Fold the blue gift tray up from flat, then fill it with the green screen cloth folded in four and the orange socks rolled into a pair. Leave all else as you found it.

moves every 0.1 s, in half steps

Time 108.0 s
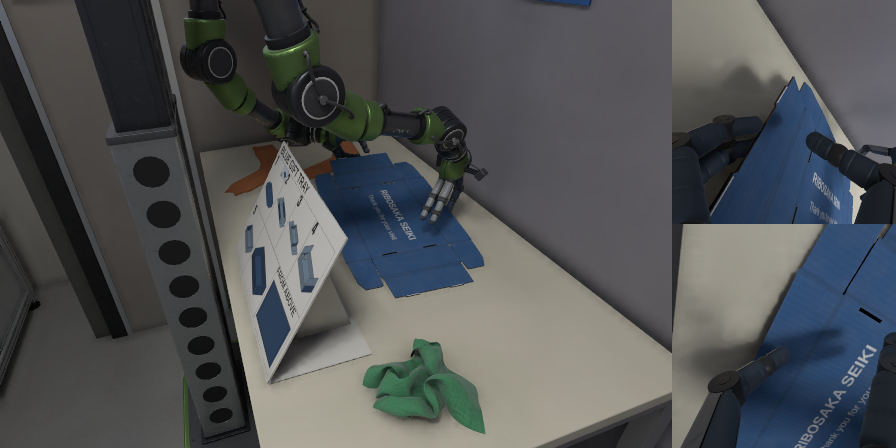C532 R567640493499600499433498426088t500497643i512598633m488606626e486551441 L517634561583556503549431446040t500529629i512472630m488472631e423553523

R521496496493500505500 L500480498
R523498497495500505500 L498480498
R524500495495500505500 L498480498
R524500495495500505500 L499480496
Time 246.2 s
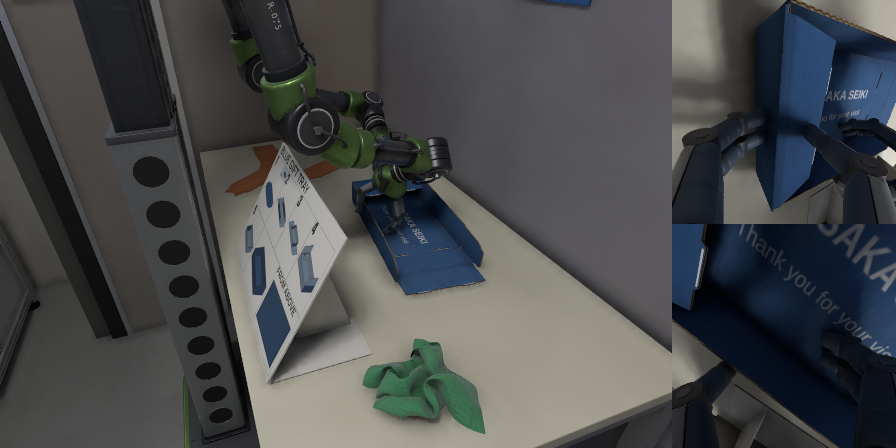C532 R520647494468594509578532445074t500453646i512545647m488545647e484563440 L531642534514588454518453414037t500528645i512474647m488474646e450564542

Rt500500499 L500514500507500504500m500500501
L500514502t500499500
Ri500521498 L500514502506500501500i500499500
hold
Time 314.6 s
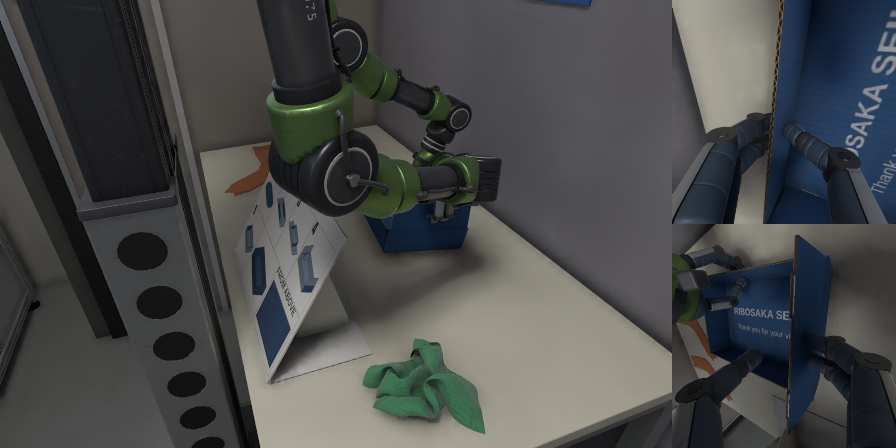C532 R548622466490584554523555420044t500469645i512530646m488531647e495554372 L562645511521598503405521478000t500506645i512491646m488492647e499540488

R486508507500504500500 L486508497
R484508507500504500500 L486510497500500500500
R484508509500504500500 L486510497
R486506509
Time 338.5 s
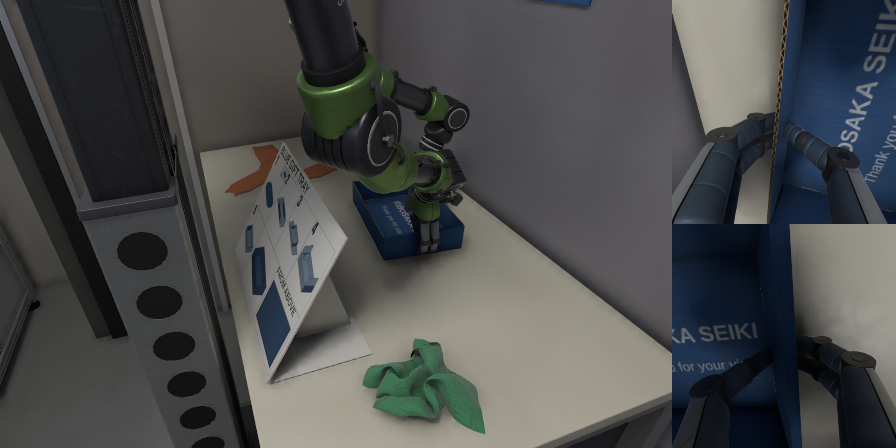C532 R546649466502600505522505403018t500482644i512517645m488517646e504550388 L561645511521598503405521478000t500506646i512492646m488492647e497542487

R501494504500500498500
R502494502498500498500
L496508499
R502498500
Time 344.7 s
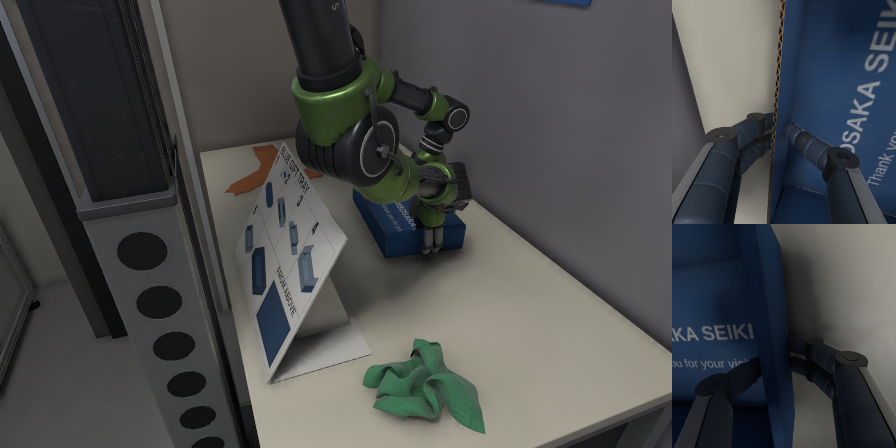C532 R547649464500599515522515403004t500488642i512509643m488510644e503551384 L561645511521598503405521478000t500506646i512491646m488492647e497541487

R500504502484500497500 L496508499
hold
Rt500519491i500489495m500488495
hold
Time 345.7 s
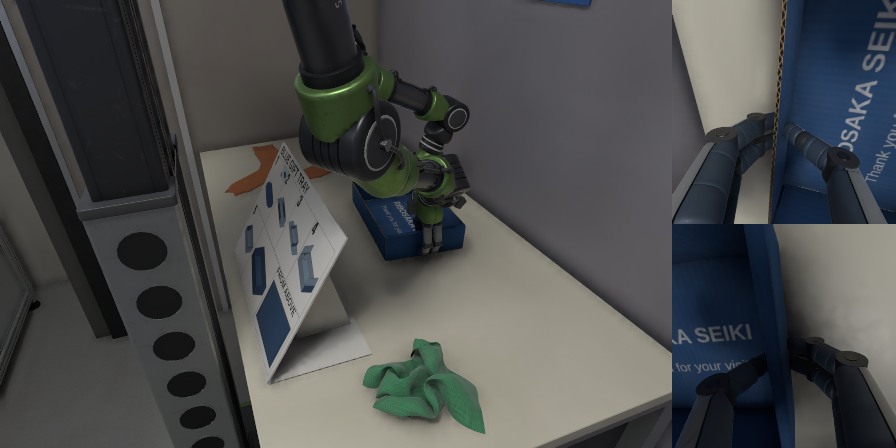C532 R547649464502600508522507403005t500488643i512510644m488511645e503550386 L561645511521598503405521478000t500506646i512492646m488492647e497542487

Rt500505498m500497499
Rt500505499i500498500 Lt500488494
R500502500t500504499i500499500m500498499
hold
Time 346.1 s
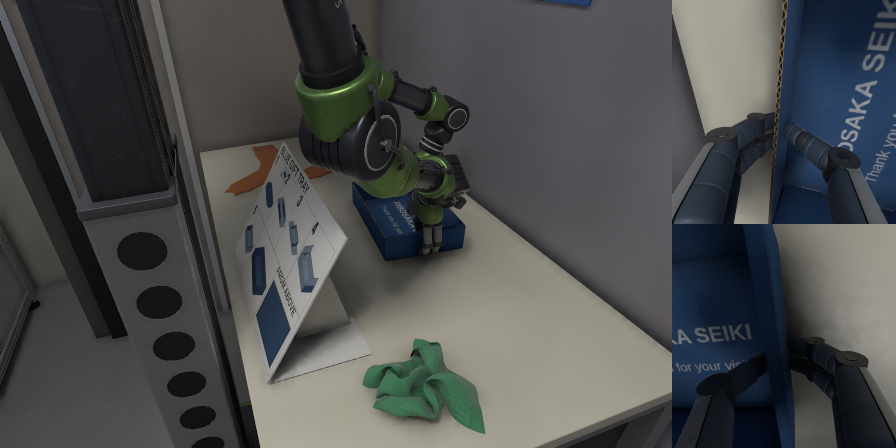C532 R547650464502600508522508403006t500488644i512511645m488511645e503550386 L561645511521598503405521478000t500506645i512492646m488492646e497542487

Ri500498500
hold
hold
R498502500496500499500t500505498i500497499m500496499 L496510499
R500504500494500499500
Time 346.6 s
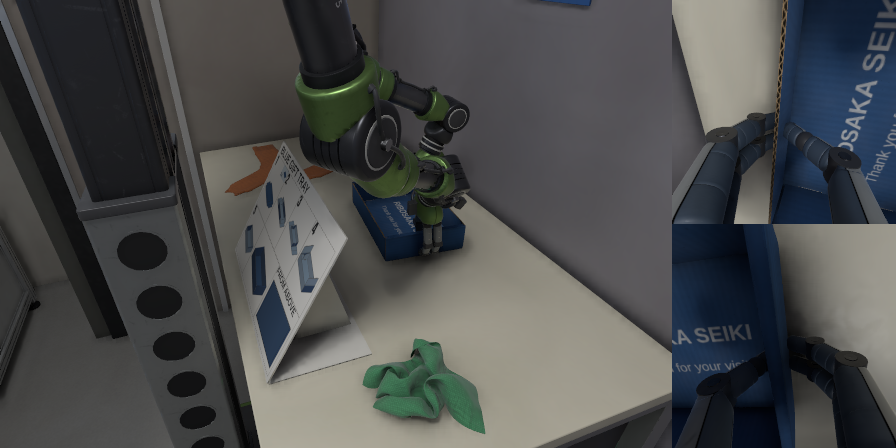C532 R547650464502600508522507403006t500488644i512511645m488511645e504550386 L561645511521598503405521478000t500507645i512492646m488492646e497542487

R500506500490500498500t500506498
R500506500488500498500i500496499
R498508500488500498500
R498508500488500498500i500497499
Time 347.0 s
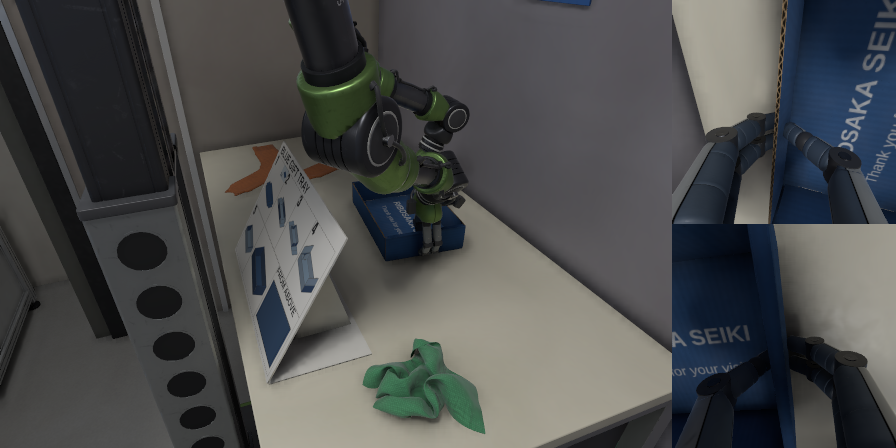C532 R547650464503600503522502402005t500488643i512510645m488511645e504550388 L561645511521598503405521478000t500506645i512492646m488492646e497541487

R498508500488500498500
R498508500488500498500
hold
hold
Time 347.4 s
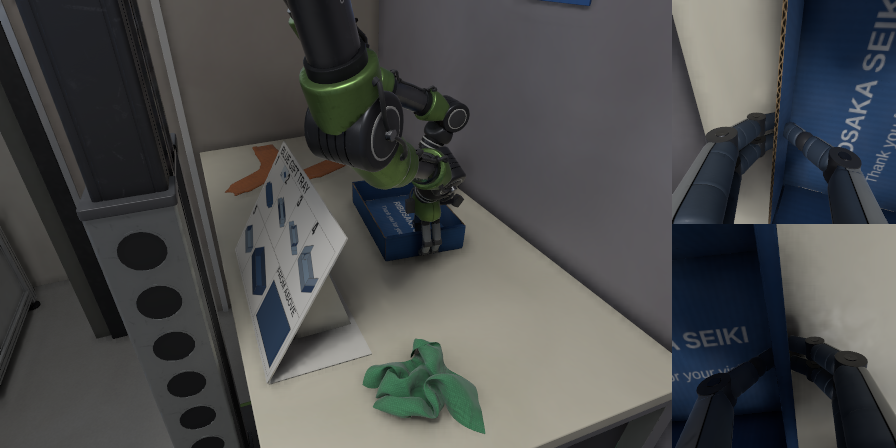C532 R547651464504600497522496403005t500488643i512511645m488511645e505549390 L561645511521598503405521478000t500507645i512492646m488492646e497541487

hold
hold
R498502498t500504499m500497499 L496506499t500491496i500511495m500513494
R498500498t500501500i500499500m500499500 L496502499t500497499i500504499m500504499
R498496498t500499500i500501500m500501500 L496500499t500501500i500499500m500499500
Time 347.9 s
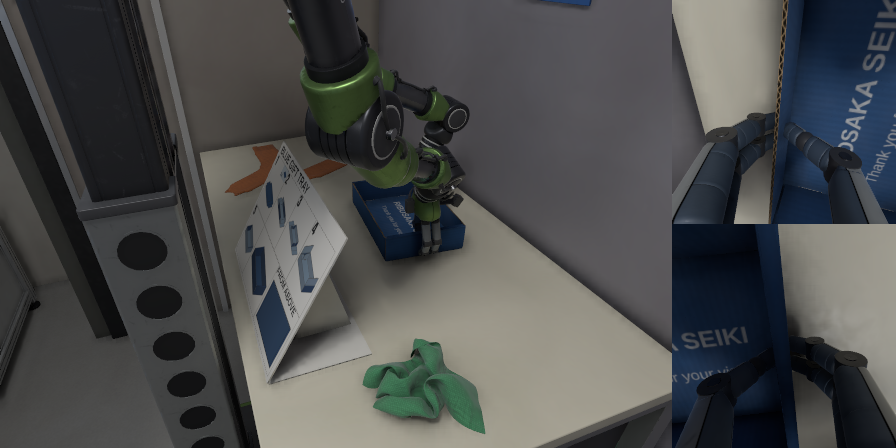C532 R547651464504600496522495403006t500488644i512511645m488511645e505549390 L561645511521598503405521478000t500507645i512492646m488492646e497542487

R498492498t500498500i500502500m500502500 L496496499t500502500i500498500m500498500
R498488498t500497500i500504500m500504500 L496494499t500503500i500497500m500497500
R498480500t500496500i500505500m500505500 L496488499t500504500i500496500m500496500
R496454497t500486501i500514501m500514501 L496484499t500514500i500488500m500488500
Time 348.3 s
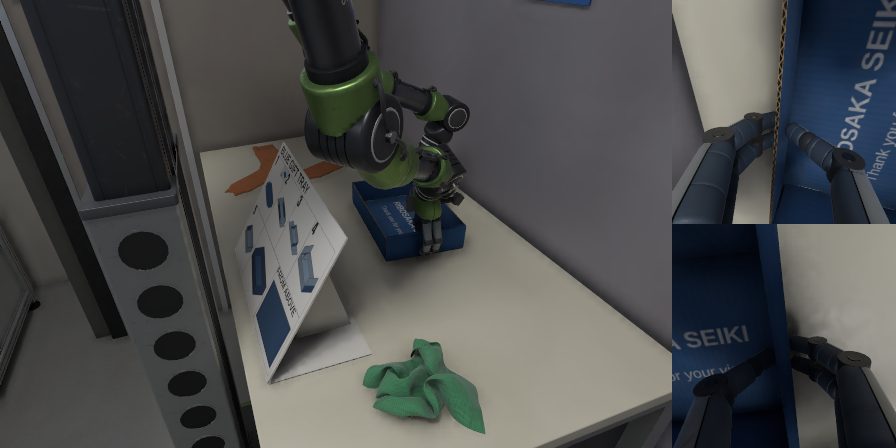C532 R548649464504600496522495403013t500484644i512514645m488514645e504549389 L561645511521598503405521478005t500510645i512488646m488489647e496543487

R496428497t500485501i500516501m500516501 L496480499t500519500i500483500m500483500
R497404495t500487501m500513501 L498474498i500486500
R498398489i500508501 L498468498
R500414469 L498460498
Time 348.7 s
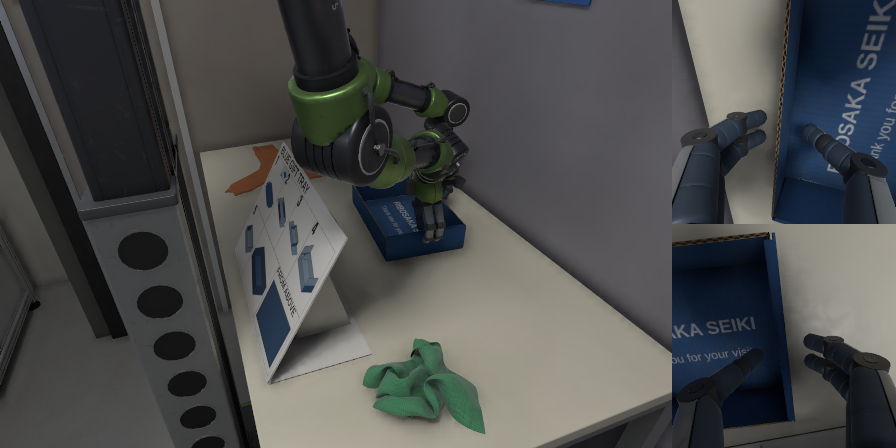C532 R547637464504600496522496403042t500469645i512529646m488529646e500551383 L561641511521598503405521478038t500528645i512473646m488473647e493544486

R500438443500496500500m500502500 L498454500
R499466414500494500500i500501500 L498450500
R499484396502492502500 L496452499
R499496385502492502500 L498458498
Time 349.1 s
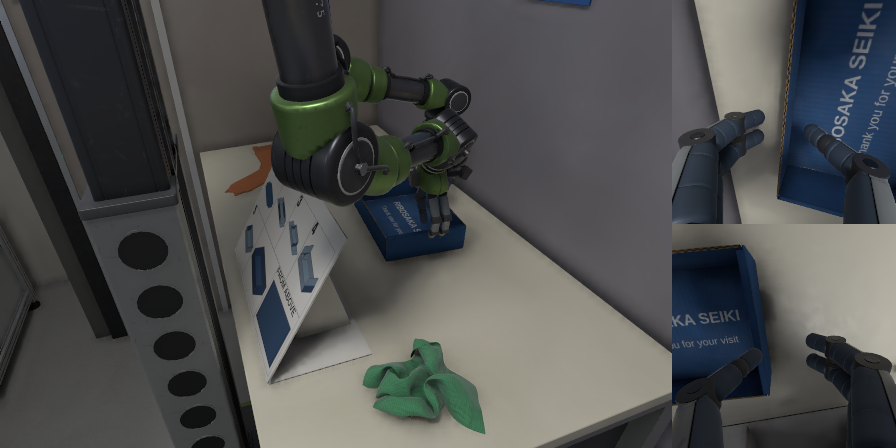C532 R547629454504600497524496403045t500469645i512531647m488531646e494553374 L561634511521598503405521478040t500529645i512472646m488472647e490546484

R498500381502490502500 L498466498
R499502379500490502500 L498476498
R499502379500490502500
R498502381500492502500 L498492500
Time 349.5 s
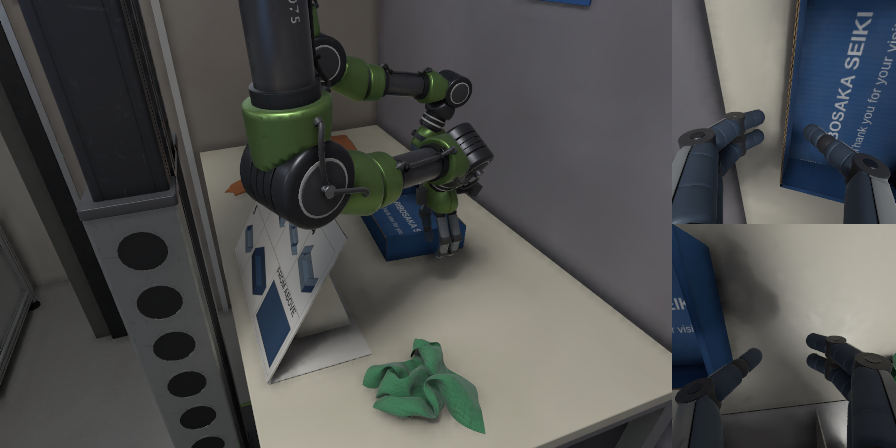C532 R547629437503600498529497404045t500469645i512531647m488531646e486554365 L561630511521598503405521478040t500529645i512472646m488472647e488546484

R498502381500492500500
R498502381500492500500
R499502379500490500500
R501502380500490502500
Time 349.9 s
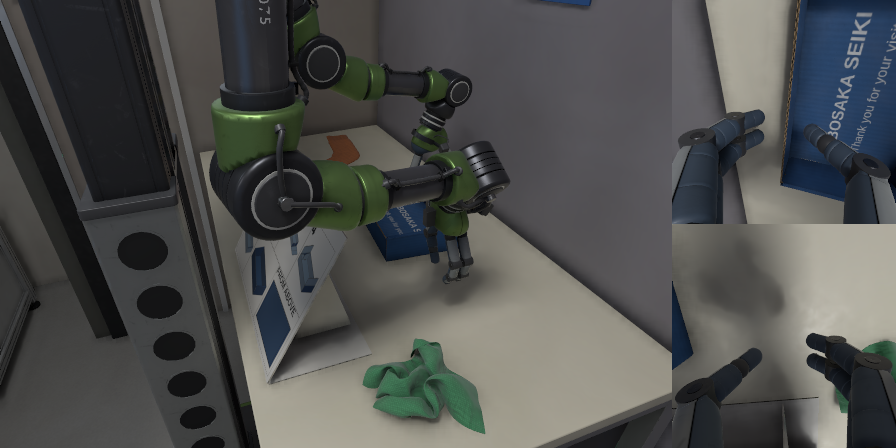C532 R547630417503600499534498406045t500469645i512531647m488531646e478554360 L560629511521598503405521478040t500529645i512472646m488472647e488546484

R500502382500490502500
R500502382500490502500
R498502381500492502500 L500498500
R498502381500492502500
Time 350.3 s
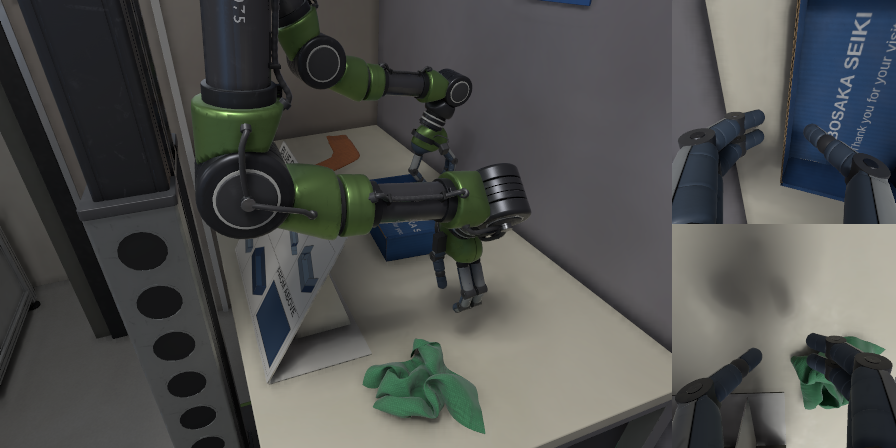C532 R548630398502600500539499408045t500469645i512531647m488531646e472553362 L561629511521598503405521478040t500529645i512472646m488472647e488546484

R499502379500492502500
R501500380500490502500
R501502380500490502500
R500504382500490502500
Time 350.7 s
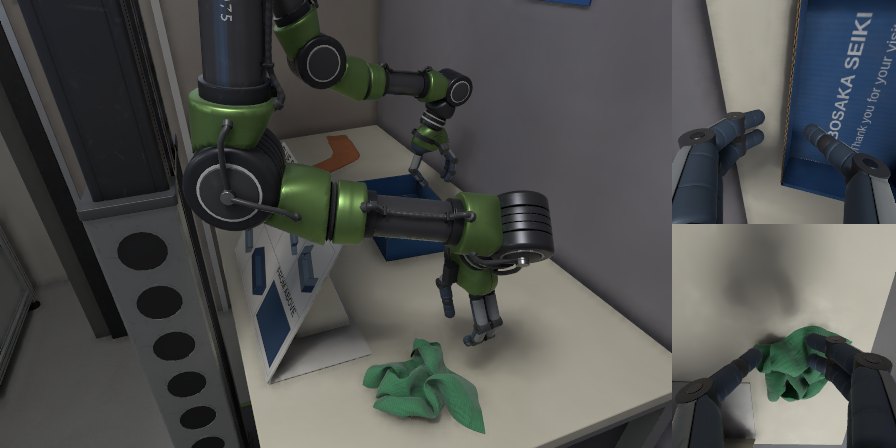C532 R547630380501600501543500410045t500469645i512531647m488531646e471553366 L561629511521598503405521478040t500529645i512472646m488472647e488546484

R499512387500492502500
R494530403498490502500
R487548424498490502500
R486554448
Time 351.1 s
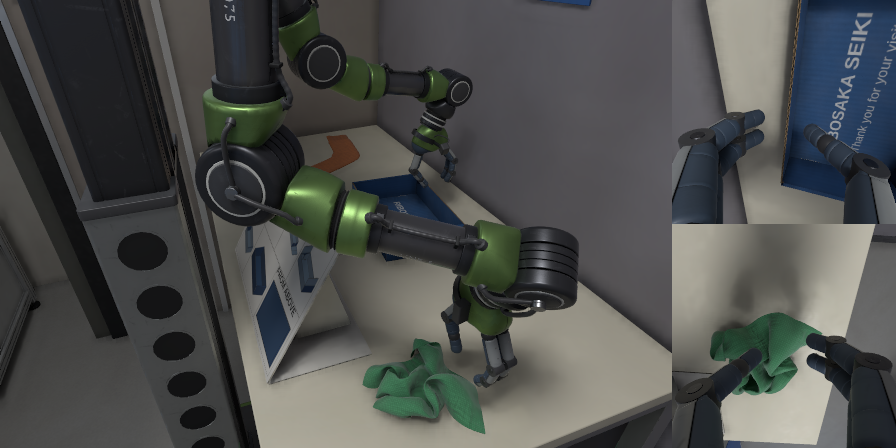C532 R547634364500600501548501412045t500469645i512531647m488531646e475553368 L561629511521598503405521478040t500529645i512472646m488472647e488546484

R488546469498494500500
R491530484
hold
hold
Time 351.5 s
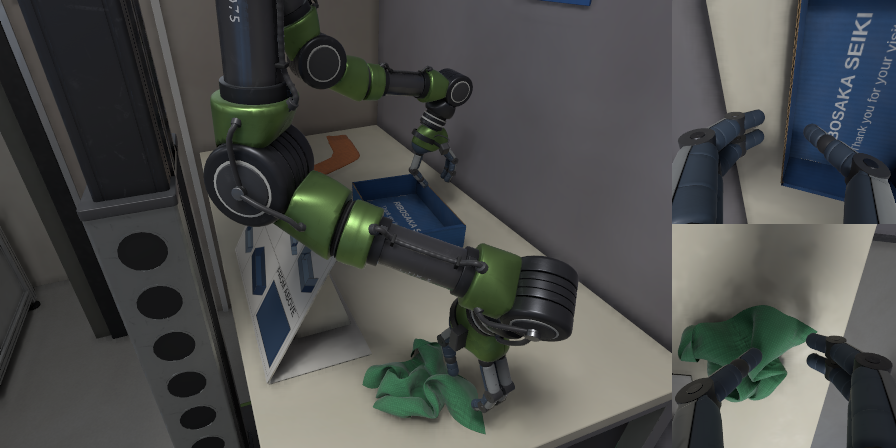C532 R545640360500600501550500413045t500468645i512531647m488531646e477554368 L561629511521598503405521478040t500529645i512472646m488472647e488546484

hold
hold
R500504500t500504500i500496500m500497500
R500508498t500502500i500498500m500499500
R500518498t500506499i500495499m500496500
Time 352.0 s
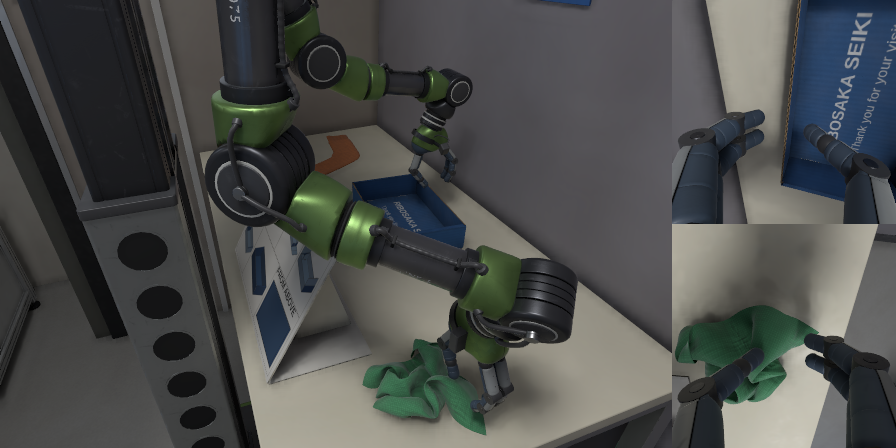C532 R545641360500600500550500413041t500471645i512529647m488529646e477554368 L561629511521598503405521478040t500529645i512472646m488472647e488546484

R501528496t500501500i500499500m500500501
R501534496t500504500i500497500m500497500
R499538496t500500501i500499500m500498500
R499540496t500503500i500497500m500497500
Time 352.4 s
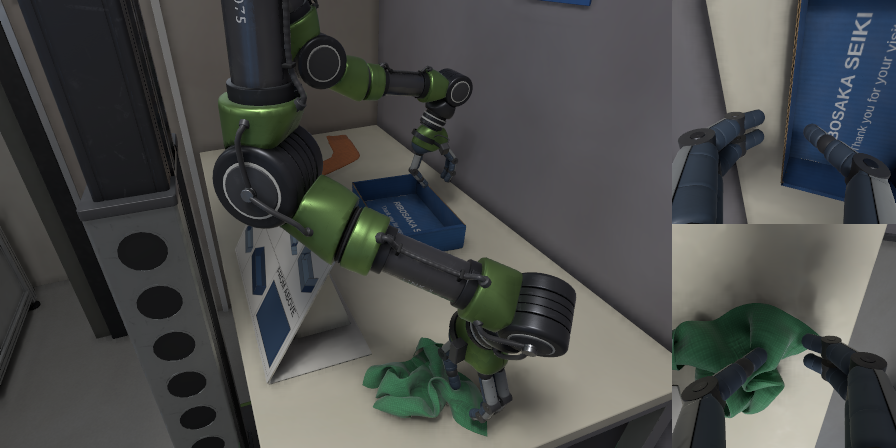C532 R546646360500600500550500413036t500474645i512526646m488527646e479554367 L561629511521598503405521478040t500529645i512472646m488472647e488546484

R499538496t500499500i500500501m500499500
R499530496i500501500
R499522496i500501500
hold
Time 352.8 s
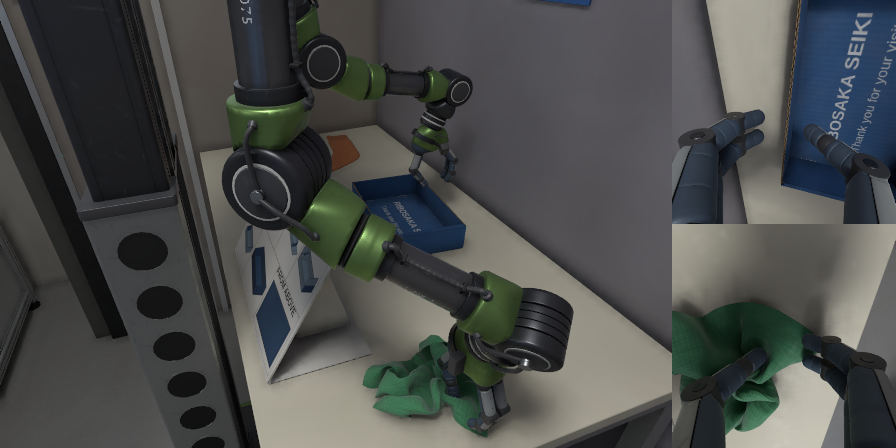C532 R546651359500600500550500413036t500473645i512527647m488526646e482554367 L561629511521598503405521478040t500529645i512472646m488472647e488546484

hold
R498502500
Rt500499500
hold
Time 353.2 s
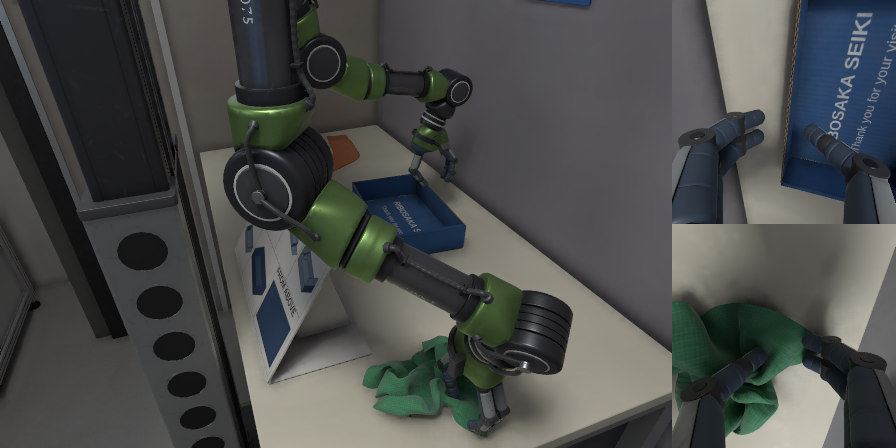C532 R546652359500600500550500413036t500473645i512527647m488526646e483554367 L561629511521598503405521478040t500529645i512472646m488472647e488546484

hold
Rt500499501
hold
hold
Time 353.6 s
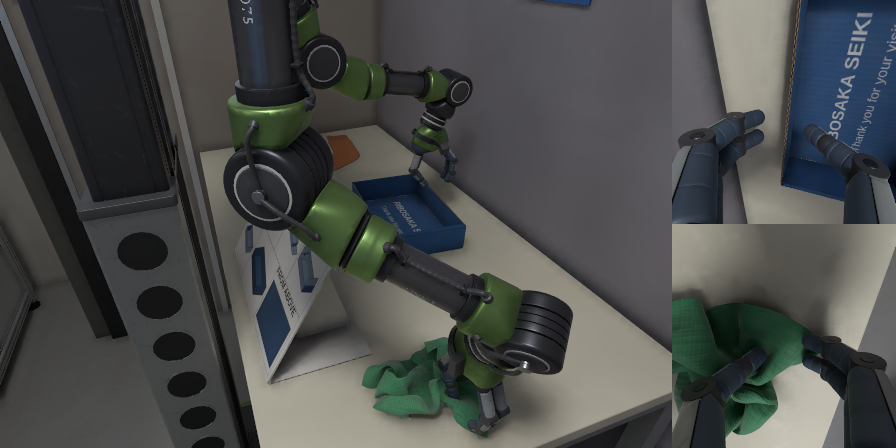C532 R546651359500600500550500413037t500473646i512527647m488526646e483554366 L561629511521598503405521478040t500529645i512472646m488472647e488546484

hold
hold
hold
R498502500
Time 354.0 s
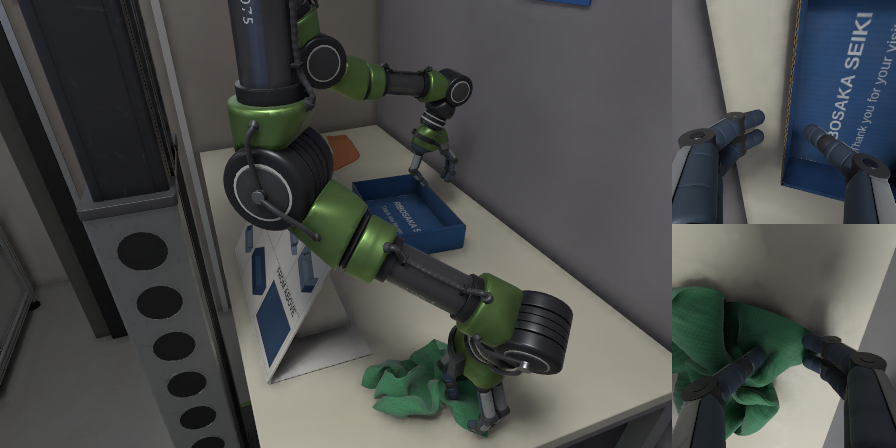C532 R546652359500600500550500413037t500472646i512527647m488526646e483554366 L561629511521598503405521478040t500529645i512472646m488472647e488546484

hold
R498504500
Rt500499500
R498502500
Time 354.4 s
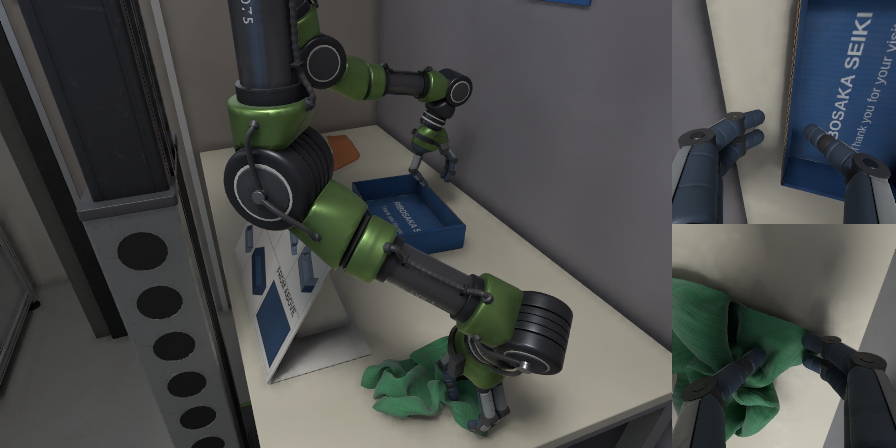C532 R546652359500600501550500413037t500472646i512526647m488526646e483554366 L561629511521598503405521478040t500529645i512472646m488472647e488546484

hold
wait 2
R498502500
hold
Rt500505500i500495500m500496500
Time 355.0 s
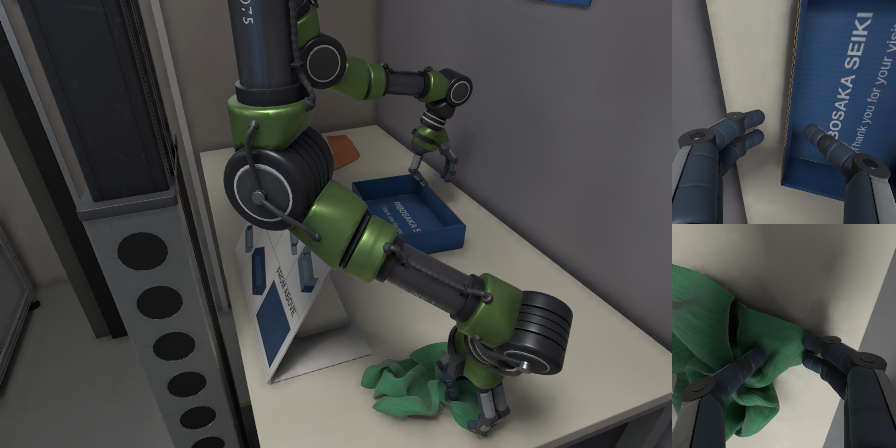C532 R546652359500600500550500413037t500472646i512526647m488526646e483554366 L561629511521598503405521478040t500529645i512472646m488472647e488546484

hold
Rt500505500i500495500m500495500
Rt500505500i500495500m500495500
Rt500505500i500495500
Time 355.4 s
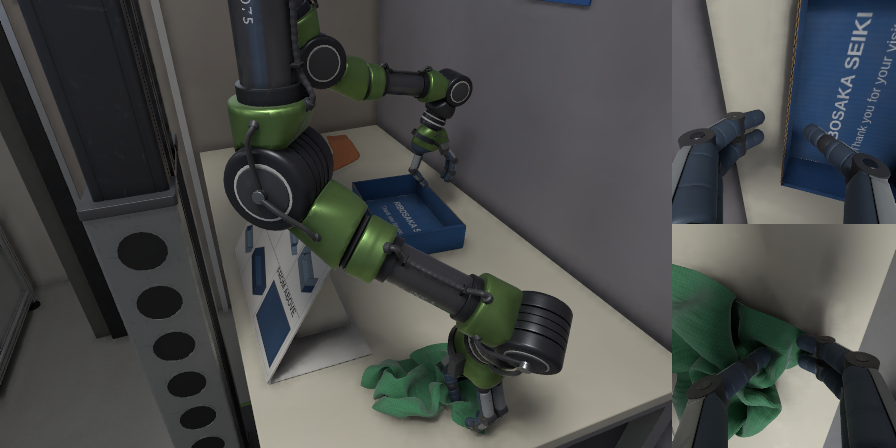C532 R546652359500600500550500413025t500478645i512520646m488521646e483554366 L561629511521598503405521478040t500529645i512472646m488472647e488546484

R498504500t500505500i500495500m500496500
Rt500505500i500495500m500496500
R498502500t500505500i500495500m500496500
Rt500504500i500496500m500496500
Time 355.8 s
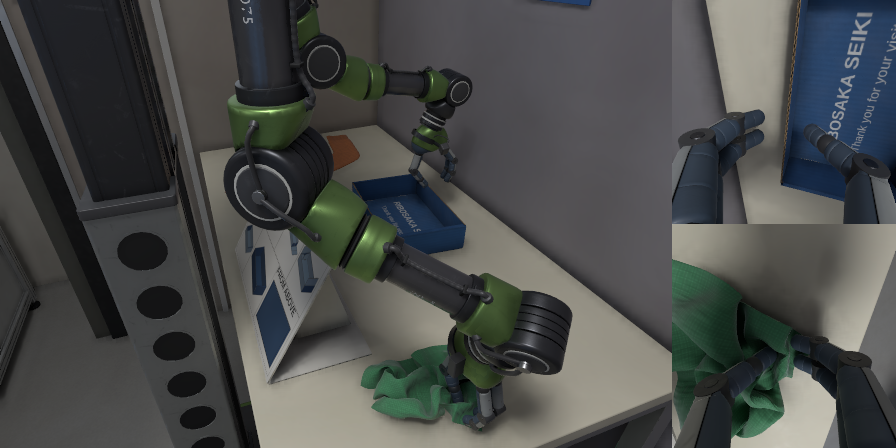C532 R546652359500600500550500413014t500484645i512515646m488516646e483554366 L561629511521598503405521478040t500529645i512472646m488472647e488546484

Rt500504500i500496500m500496500
Rt500504500i500496500m500496500
Rt500504500i500496500m500496500
Rt500504500i500496500m500496500
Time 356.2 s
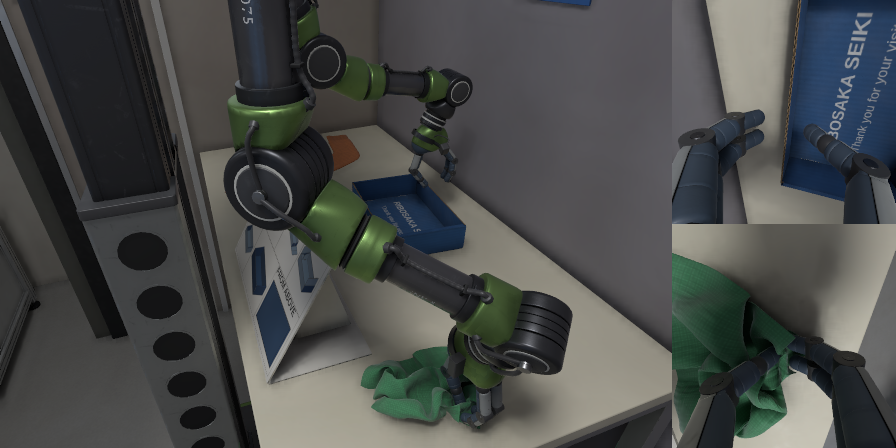C532 R546652359500600500550500413006t500488645i512511646m488512646e483554366 L561629511521598503405521478040t500529645i512472646m488472647e488546484

Rt500504500i500496500m500496500
R498504500t500504500i500495500m500496500
Rt500504500i500495500m500496500
R498502498t500499500i500495500m500495500
Rt500499500i500499500m500495500
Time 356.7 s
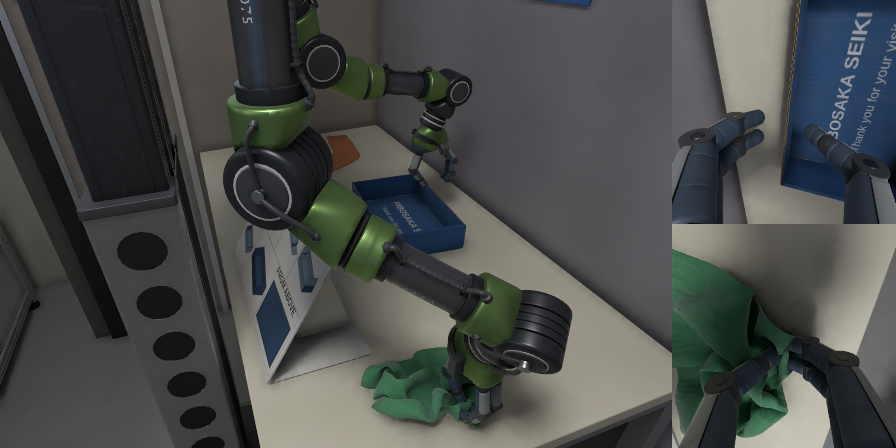C532 R546652359500600500550500413001t500490646i512508647m488508647e483554366 L561629511521598503405521478040t500529645i512472646m488472647e488546484

Rm500494500
Rm500494500
Ri500498499m500498499
Rt500505498i500495498m500498498
Rt500508497i500492497m500496497
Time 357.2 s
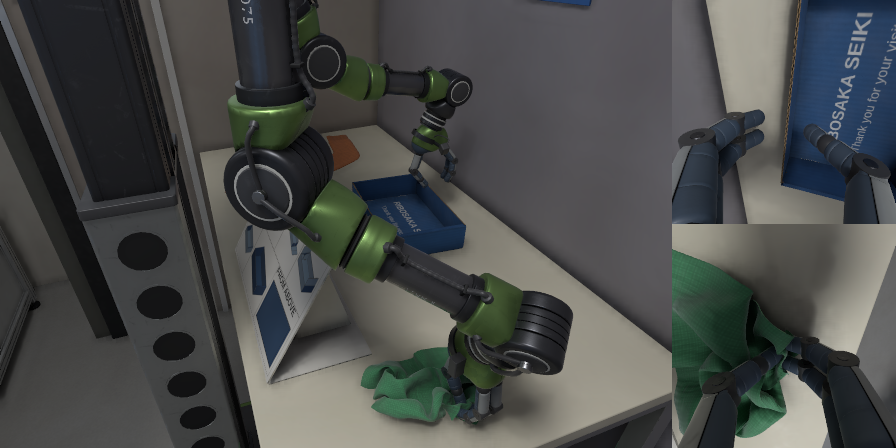C532 R546652359500600500550500413000t500490645i512507647m488503646e483554366 L561629511521598503405521478040t500529645i512472646m488472647e488546484

Rt500509496i500492497m500494497
hold
hold
hold
R498502500
hold
hold
R498504500
hold
hold
R498502500
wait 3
R498504500
hold
R498502500
hold
hold
L498500498m500501500
R498498500t500512495i500490496m500492496 L498498489500496500500t500498500i500501500m500502500
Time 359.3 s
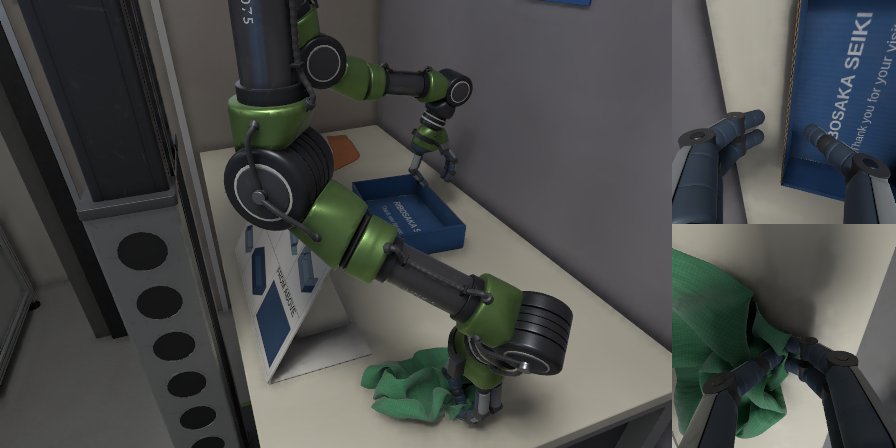C532 R546652359500600500550500413000t500491645i512506646m488503646e483554366 L561629511521598503405521478040t500529645i512472646m488472647e488546484

R498490500t500514494i500488495m500490495 L499498477500492500500t500495499i500503500m500505499
R498476500 L499496455498482498500t500499500i500501500m500501500
R500462498t500513494m500489495 L498496432496472497500m500499500
R502456490501500496500 L498494414496464497500
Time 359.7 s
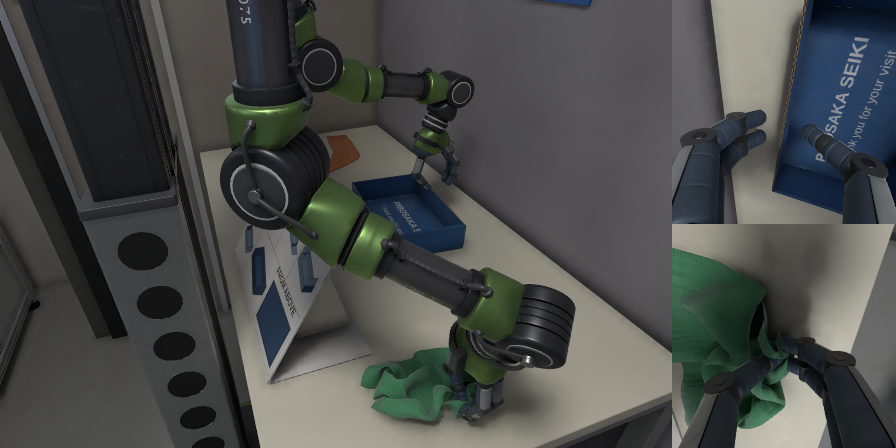C532 R546649359500600500550500413000t500492645i512503646m488504646e481554367 L561629506521598504407522471036t500527645i512474646m488474646e486547482

R504454480504498491500 L497496405496460497500
R508458473505498485500 L500494402496460497500
R511460468506496483500 L498496400495460495500
R512462464506496481500 L500494400495458495500
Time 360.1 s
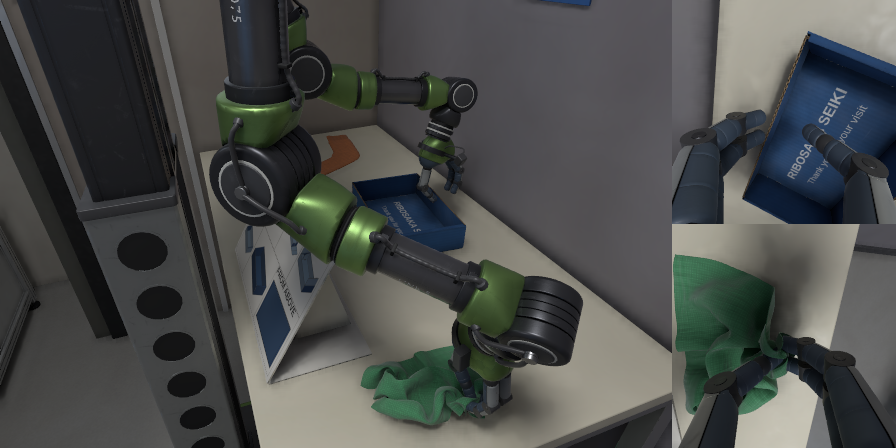C532 R548642355508600503551499414000t500492645i512503646m488504646e479554368 L561628489522597508417523449038t500528645i512473646m488473647e482549477

R512462464506496481500 L498496400495458497500
R512462464506498481500 L497496397494460499500
R511464466506498481500 L494498392494462501500
R508470471503498484500 L491498388491464502500
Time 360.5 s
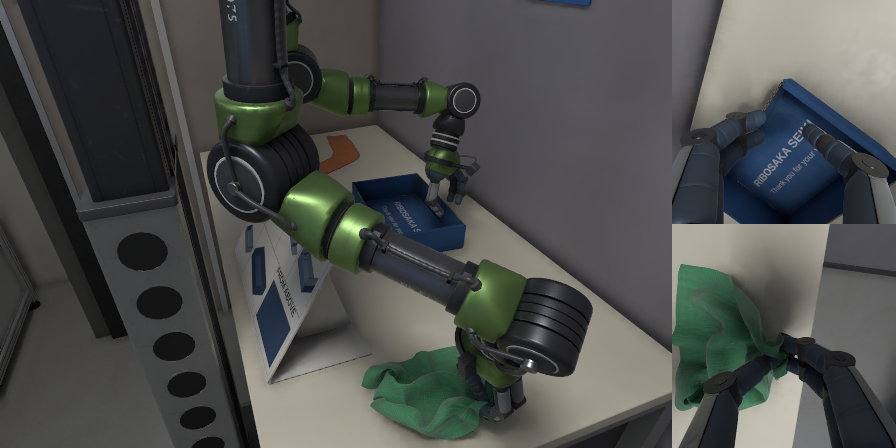C532 R550636349518598507552496415000t500492645i512503646m488504646e478554370 L561628473520597510430522432038t500528645i512473646m488473647e478551473

R506480479502498488500 L489498385491464502500
R502488488 L489500385491466504500
L490500383491466504500
L490500383491466506500
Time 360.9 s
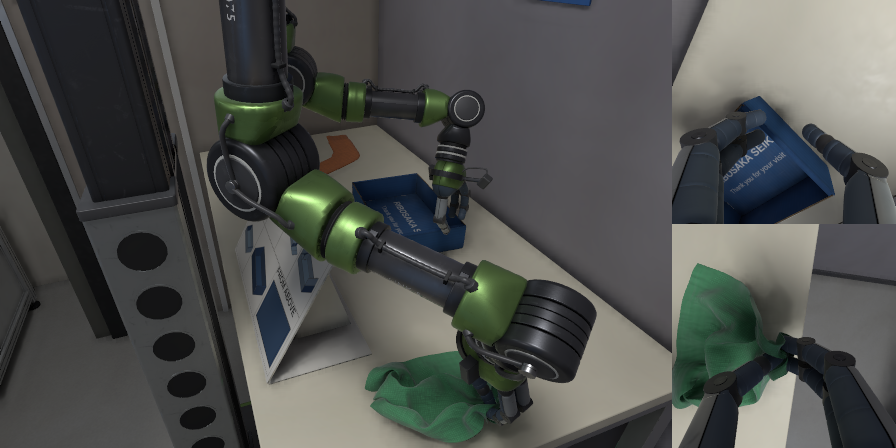C532 R551634347521597507552495415000t500492645i512503646m488504646e477553371 L559628455516598510444517419038t500528645i512473646m488473647e476551470

L488500383491466506500
L488502383491466506500
L488500383491466504500
L488500383491466504500
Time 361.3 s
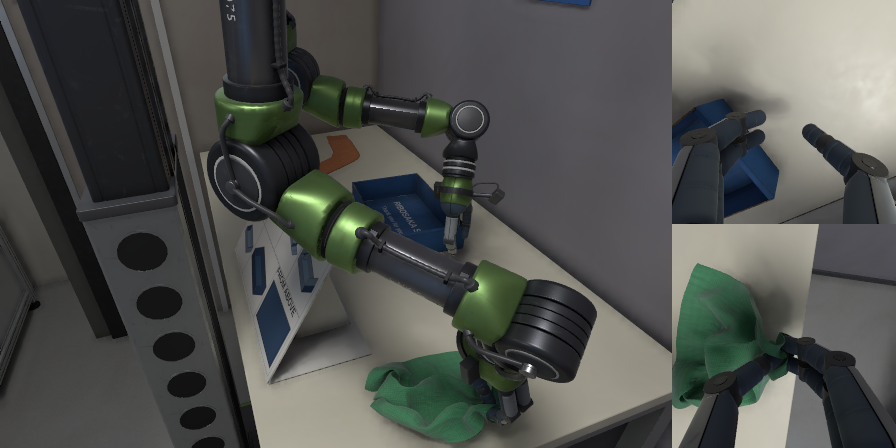C532 R551634347521597507552495415000t500492645i512503646m488504646e477553371 L558629437511599508459512410038t500528645i512473646m488473647e476551466

L488500383491466504500
L488500383491466504500
L488500381491466506500
L488502383491466506500
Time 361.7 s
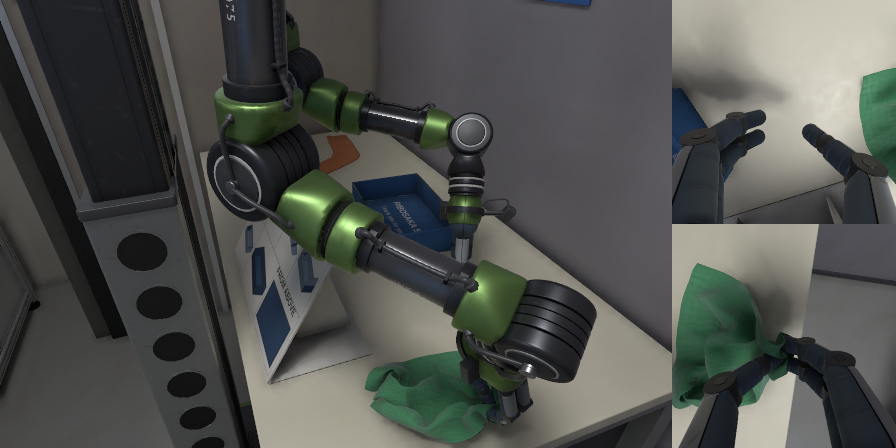C532 R551634347521597507552495415000t500492645i512503646m488504646e477553371 L556629419507600506476507403038t500528645i512473646m488473647e477551462

L490500383491466506500
L488500383491466504500
L488500383491466504500
L487502385491466504500
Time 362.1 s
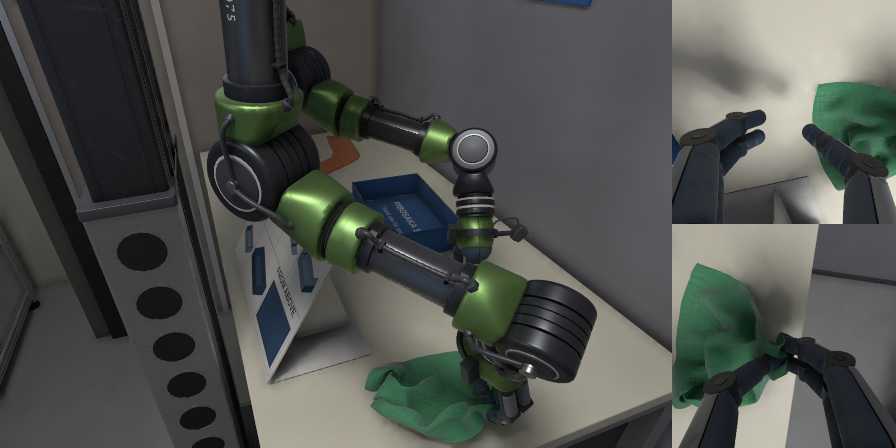C532 R551634347521597507552495415000t500492645i512503646m488504646e477553371 L554629400503600503494503400038t500528645i512473646m488473647e480549457

L487506387491468504500
L488522399491472504500
L489538416493476503500
L490544439496484501500
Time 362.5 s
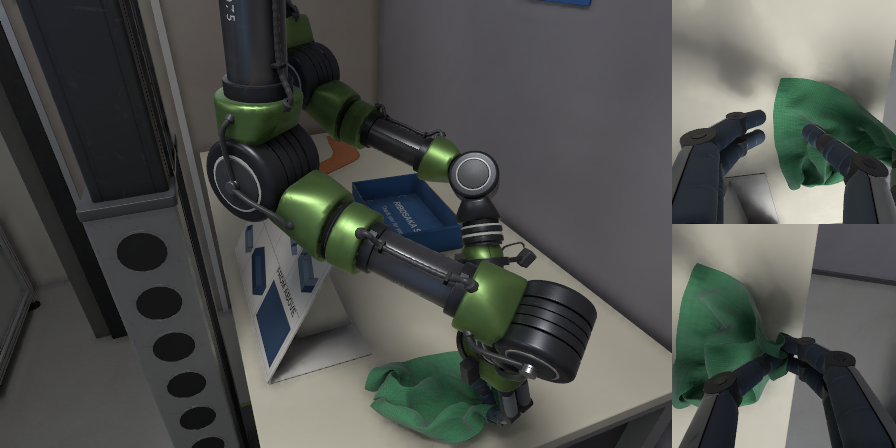C532 R551634347521597507552495415000t500492645i512503646m488504646e477553371 L553633385500600499510499400038t500528645i512473646m488473647e484547450

L492540461498490500500
L494526480
hold
hold
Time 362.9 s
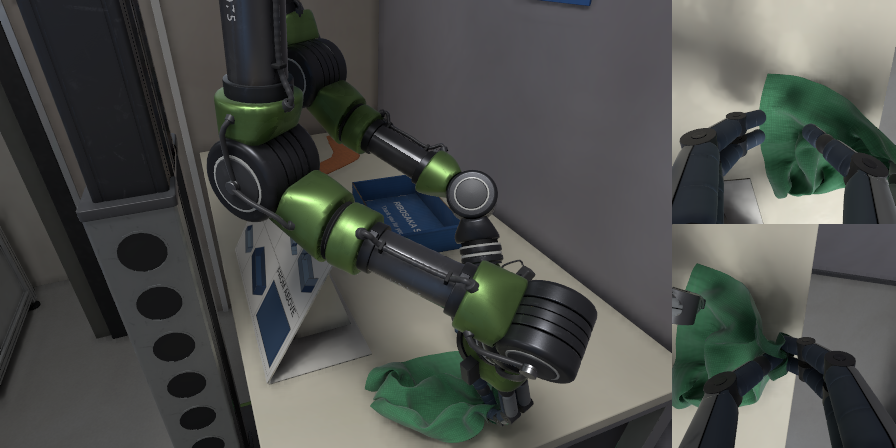C532 R551634347521597507552495415000t500492645i512503646m488504646e477553371 L552637381501600499513499401038t500528645i512473646m488473647e487544446

hold
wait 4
L497498504
hold
hold
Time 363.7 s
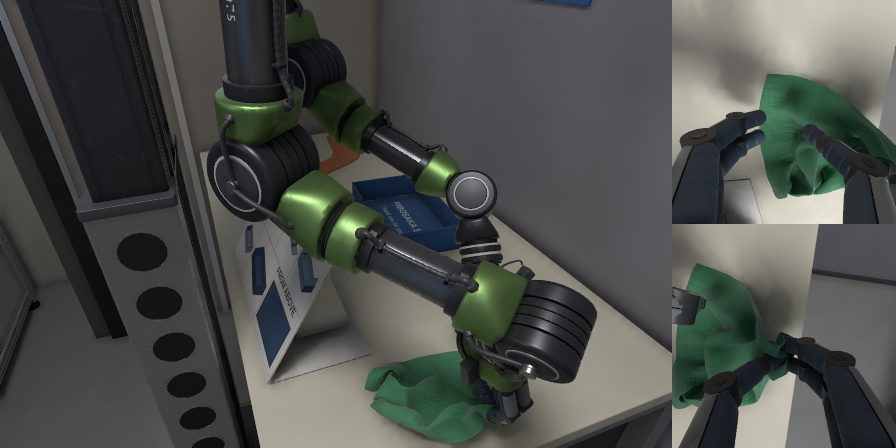C532 R551634347521597507552495415000t500492645i512503646m488504646e477553371 L552637381501600499513499401038t500528645i512473646m488473647e487544446

hold
hold
L502500500
L508500500
L521500498500504500500
